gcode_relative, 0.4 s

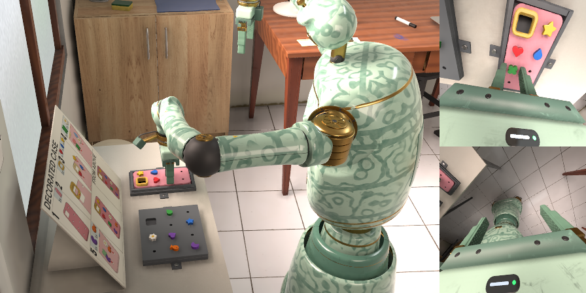R 413 -174 321, 0 0 -100, 0 -100 0, 110. L 540 187 37, 0 1 -100, 43 -90 -1, 27. Base. Camera 97 1378 984, 20 -81 -55, -97 -26 3

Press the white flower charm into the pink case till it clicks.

T2 G91 G1 X-0.5 Y-0.4 Z3.7 A-0.2 B0.1 C0.0 S32.1
